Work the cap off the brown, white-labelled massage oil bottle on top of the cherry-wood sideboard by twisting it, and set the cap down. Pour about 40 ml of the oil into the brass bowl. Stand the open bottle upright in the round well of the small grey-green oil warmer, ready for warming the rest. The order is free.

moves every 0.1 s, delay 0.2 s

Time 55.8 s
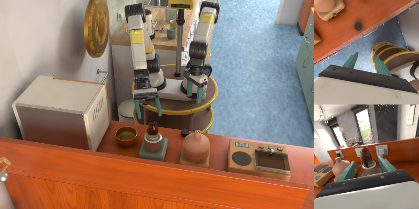C537 R493726524519514403402500481080e472662660 L546737571500600500441500581060e568658656

done
